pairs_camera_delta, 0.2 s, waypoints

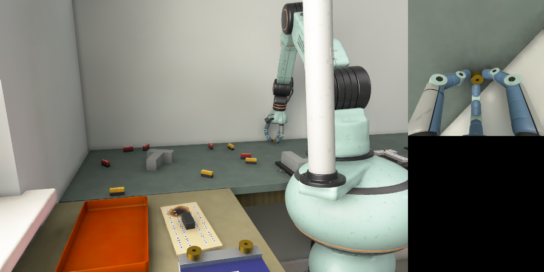R 341 15 1382, -3 92 39, -26 -38 89, 25, tips 0 -20 146, 19 11 146, -18 11 146. Base. Camera 381, 0 -97 -25

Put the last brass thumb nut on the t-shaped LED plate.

position x=+2 y=+4 z=-9 rotation rx=-2.5 ry=+0.1 rz=-0.5 grip=-8 thumb thumb_x=+0 thumb_y=+3 thumb_z=-1 index index_x=-5 index_y=-3 index_z=-2 middle middle_x=+5 middle_y=-3 middle_z=-3 | base forward=-1 left=+0 turn_left=+0.0
